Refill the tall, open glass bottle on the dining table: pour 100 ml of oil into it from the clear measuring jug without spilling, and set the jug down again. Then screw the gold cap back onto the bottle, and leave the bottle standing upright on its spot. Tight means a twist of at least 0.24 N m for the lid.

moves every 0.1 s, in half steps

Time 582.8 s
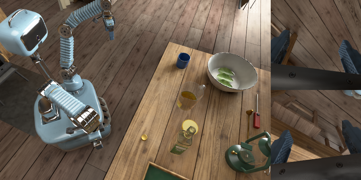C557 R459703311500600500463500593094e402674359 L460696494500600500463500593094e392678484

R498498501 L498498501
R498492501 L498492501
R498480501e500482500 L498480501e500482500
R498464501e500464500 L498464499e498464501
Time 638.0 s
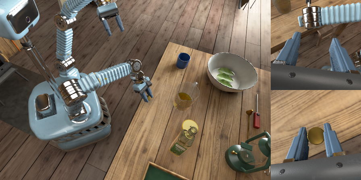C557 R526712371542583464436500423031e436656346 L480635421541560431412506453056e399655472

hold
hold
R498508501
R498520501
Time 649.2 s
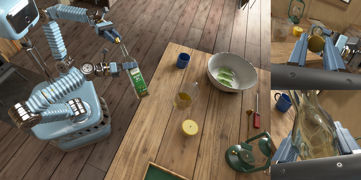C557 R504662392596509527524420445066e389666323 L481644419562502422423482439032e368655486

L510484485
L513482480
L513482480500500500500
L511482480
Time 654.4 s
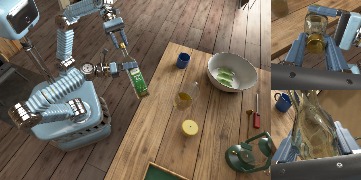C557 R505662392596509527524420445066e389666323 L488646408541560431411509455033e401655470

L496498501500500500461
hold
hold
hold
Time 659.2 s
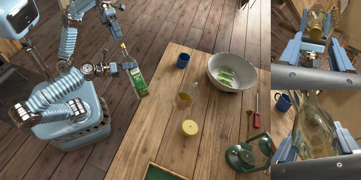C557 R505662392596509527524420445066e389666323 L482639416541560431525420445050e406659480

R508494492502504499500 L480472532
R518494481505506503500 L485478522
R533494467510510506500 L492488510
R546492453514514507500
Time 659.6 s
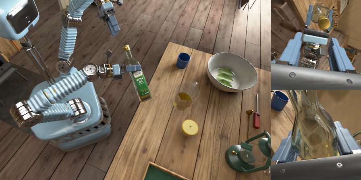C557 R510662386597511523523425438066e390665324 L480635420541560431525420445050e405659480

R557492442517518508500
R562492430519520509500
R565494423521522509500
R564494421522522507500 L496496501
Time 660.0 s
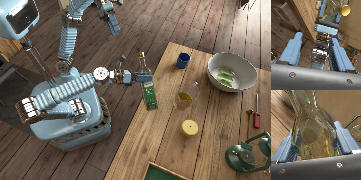C557 R524662372598516511518437425066e396662327 L480635420541560431525420445050e405658480

R563496417522522507500
R559496418522520505500
R557498417522520505500
R556500413524522504500
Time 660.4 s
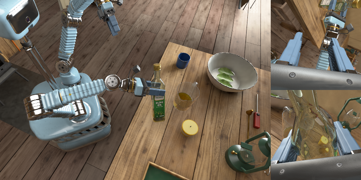C557 R538662354598520499509452413066e403659330 L480635420541560431525420445050e405658480

R551502412523522502500
R549502411523522502500
R547504411523522502500
R544506408523522500500
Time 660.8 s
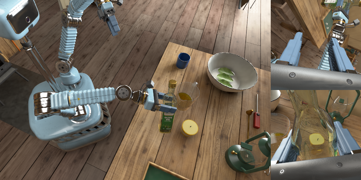C557 R549664334597523488495469405066e412658332 L480635420541560431525420445050e405658480

R542506408522522498500
R538506407524522498500 L496498501
R535510406524522498500
R532510409522522496500
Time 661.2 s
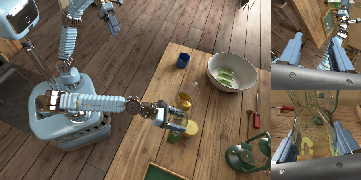C557 R558668314594525477480487403066e421657334 L480635420541560431525420445050e405658480

R527510421520520497500
R520510435518516497500
R513512453512510497500
R507518471506506498500
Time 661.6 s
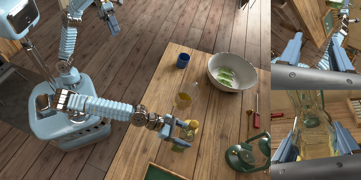C557 R563672302592526471470498405066e429658336 L480635420541560431525420445050e405658480

R501520487504504499500
R499522496
R498522501
R497518503
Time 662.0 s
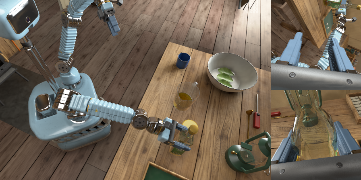C557 R563677300592526470469499405066e431658336 L480635420541560431525420445050e405658480

R497508503
R497500503
hold
hold
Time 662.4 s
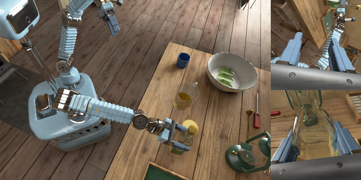C557 R563678300592526470469499405066e431658336 L480635420541560431525420445050e405658480

R499500502502500501528
hold
R497498503500500500500
hold
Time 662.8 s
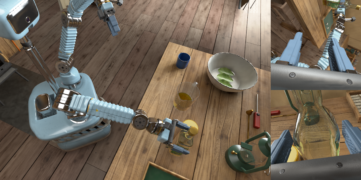C557 R563679301592527470469500405094e431658336 L480635420541560431525420445050e405658480

hold
R498496501
R496496501
R485492504
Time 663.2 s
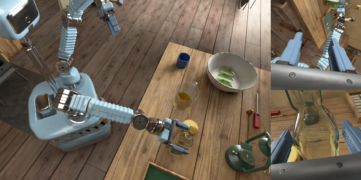C557 R563679301592527470469500405094e431658336 L480635420541560431525420445050e405658480

R471488510
R457482516
R449480518
R445478519
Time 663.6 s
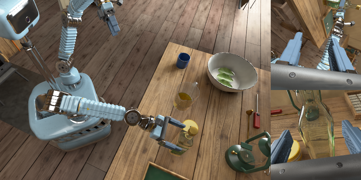C557 R554675303592527470469500405094e422657334 L480635420541560431525420445050e405658480

R445478519
R445470521
R447466518
R457470516
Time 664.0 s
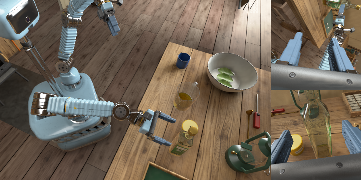C557 R542670307592526470469500405094e410658332 L480635420541560431525420445050e405658480

R470478510
R485488506
hold
hold
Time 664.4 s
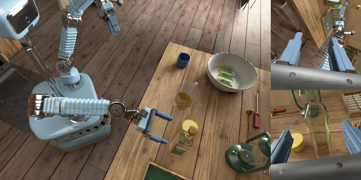C557 R540668308592527470469500405094e406658331 L480635420541560431525420445050e405658480

hold
hold
hold
hold
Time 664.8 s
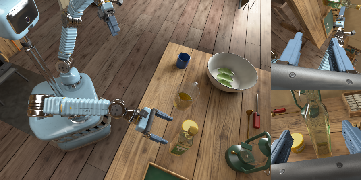C557 R540668308592527470469500405094e406658331 L480635420541560431525420445050e405658480

hold
hold
hold
hold
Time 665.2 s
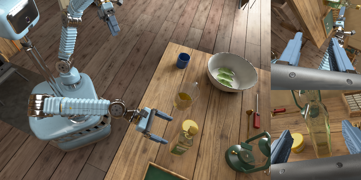C557 R540668308592527470469500405094e406658331 L480635420541560431525420445050e405658480

hold
hold
hold
hold
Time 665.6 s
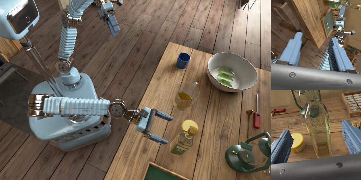C557 R540668308592527470469500405094e406658331 L480635420541560431525420445050e405658480

hold
hold
hold
hold
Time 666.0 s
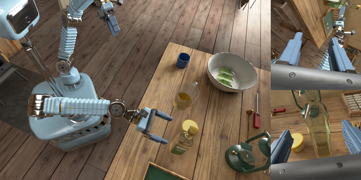C557 R540668308592527470469500405094e406658331 L480635420541560431525420445050e405658480

done
